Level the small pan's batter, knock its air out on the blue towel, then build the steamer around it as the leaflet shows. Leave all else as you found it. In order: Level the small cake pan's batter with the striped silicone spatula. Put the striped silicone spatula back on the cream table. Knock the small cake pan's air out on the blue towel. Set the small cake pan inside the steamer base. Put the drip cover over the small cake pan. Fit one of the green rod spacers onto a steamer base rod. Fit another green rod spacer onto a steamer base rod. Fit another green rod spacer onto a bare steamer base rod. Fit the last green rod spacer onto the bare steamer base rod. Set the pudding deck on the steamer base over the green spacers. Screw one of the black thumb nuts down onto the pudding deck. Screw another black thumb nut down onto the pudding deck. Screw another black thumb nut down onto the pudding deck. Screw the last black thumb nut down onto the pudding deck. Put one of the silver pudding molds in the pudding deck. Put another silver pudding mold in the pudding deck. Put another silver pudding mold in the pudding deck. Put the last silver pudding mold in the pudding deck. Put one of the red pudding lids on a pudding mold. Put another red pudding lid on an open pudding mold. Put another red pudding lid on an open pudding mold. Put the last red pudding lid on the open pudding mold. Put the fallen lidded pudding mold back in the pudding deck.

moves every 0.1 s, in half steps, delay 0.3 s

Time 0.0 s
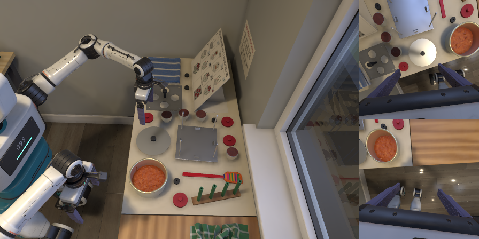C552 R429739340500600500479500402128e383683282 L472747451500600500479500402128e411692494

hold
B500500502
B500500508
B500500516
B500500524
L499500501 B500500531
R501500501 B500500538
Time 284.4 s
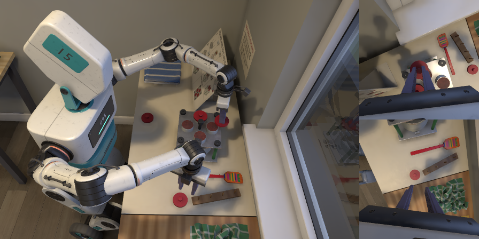C552 R516750358500600500591500458040e450673324 L558746441511599498474500403018e498692494

L480504495
L463510491e491494522
L457516488
L463522491
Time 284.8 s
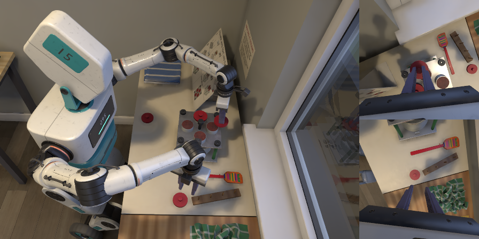C552 R517750358500600500591500458040e450673324 L557746441510599497474500403018e498692494

L478524494
L493520499
L500516500
L500512500
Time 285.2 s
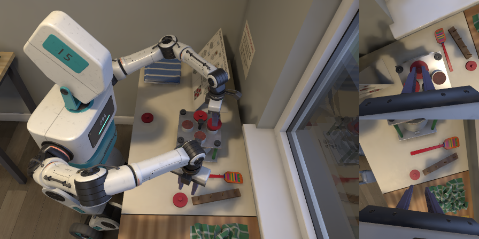C552 R516750358500600500591500458040e450673324 L549749439511599498474500403018e496692499

L500508500
hold
hold
hold
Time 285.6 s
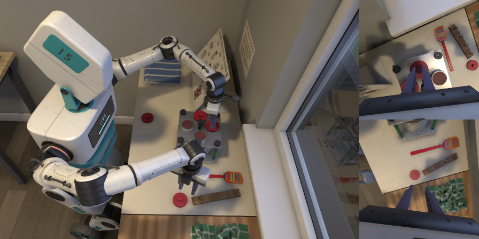C552 R517750358500600500591500458040e450673324 L548753438510599497474500403018e496694500

L500506500
L500512500
L500518500
L500522500
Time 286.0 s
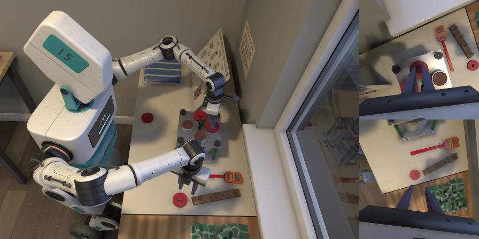C552 R517750358500600500591500458040e450673324 L548753438510599497474500403018e496694500

L500524500
hold
hold
L499528501
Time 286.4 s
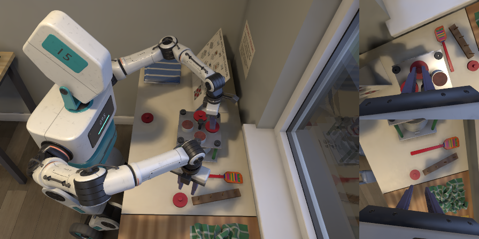C552 R516750358500600500591500458040e450673325 L548754438511599497474500403018e497694500

L499532501
hold
hold
L500530500
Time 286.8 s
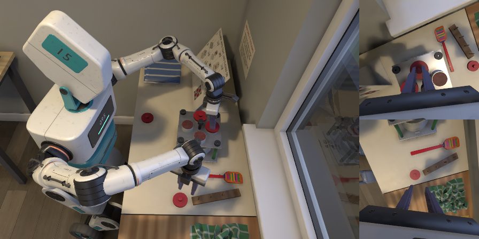C552 R516750358500600500591500458040e450673324 L548754438511599497475500403018e496694500

hold
L500528500
L500514500
L500502500500500503512
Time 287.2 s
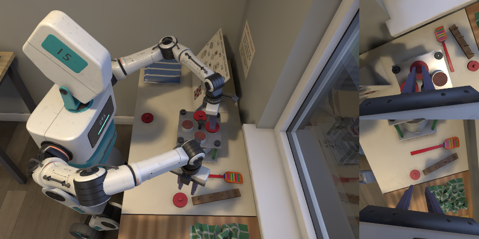C552 R516750358500600500591500458040e450673324 L548754438512599497475500403018e496695501

L500498500
hold
hold
hold
